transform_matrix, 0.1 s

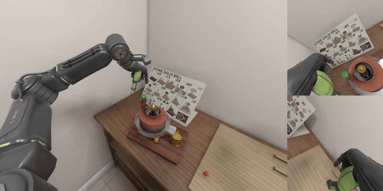R 518 -282 324, 0 0 -100, 100 9 0, 24, tips 15 20 124, 15 74 125, 6 43 74, -10 40 66, -21 39 59. L 516 278 327, -1 0 -100, -100 10 1, 71, tips 15 12 123, 15 -105 124, 6 -43 74, -10 -40 66, -22 -39 59. Base. Head 28 36. Camera 101 41 618, 72 38 -58, 47 -89 0
right matrix: -0.091 0.996 0.000 0.518 0.996 0.091 -0.001 -0.282 -0.001 0.000 -1.000 0.324; gripper: 0.024; thumb: 0.015 0.020 0.124; index: 0.015 0.074 0.125; middle: 0.006 0.043 0.074; ring: -0.010 0.040 0.066; little: -0.021 0.039 0.059
left matrix: -0.098 -0.995 -0.008 0.516 -0.995 0.098 0.003 0.278 -0.002 0.008 -1.000 0.327; gripper: 0.071; thumb: 0.015 0.012 0.123; index: 0.015 -0.105 0.124; middle: 0.006 -0.043 0.074; ring: -0.010 -0.040 0.066; little: -0.022 -0.039 0.059
base: 0.000 0.000 0.000
head: 0.484 0.621

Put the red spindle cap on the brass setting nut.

right matrix: -0.091 0.996 0.001 0.518 0.996 0.091 0.000 -0.282 0.000 0.001 -1.000 0.324; thumb: 0.015 0.019 0.124; middle: 0.006 0.044 0.074
left matrix: -0.125 -0.992 -0.013 0.512 -0.992 0.126 -0.030 0.258 0.032 0.010 -0.999 0.314; gripper: 0.047; thumb: 0.015 -0.004 0.125; index: 0.015 -0.087 0.126; middle: 0.006 -0.044 0.075; little: -0.021 -0.039 0.059
